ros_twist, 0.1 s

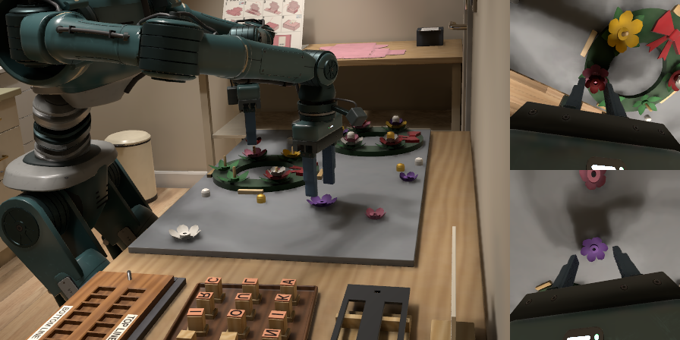R 500 -109 55, 0 0 -100, -28 -96 0, 64. L 308 142 76, 0 0 -100, 29 -96 0, 35. Base. Camera 702 -1291 453, -25 92 -29, 97 24 -7

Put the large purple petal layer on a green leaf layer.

right_twist: {linear: {x: 0.003, y: 0.003, z: -0.036}, angular: {x: -0.03, y: -0.03, z: 0.00}}
right_gripper: {position: 0.064}
left_twist: {linear: {x: 0.000, y: 0.000, z: -0.005}, angular: {x: 0.00, y: 0.00, z: 0.00}}
left_gripper: {position: 0.035}
cmd_vel: {linear: {x: 0.000, y: 0.000}, angular: {z: 0.00}}
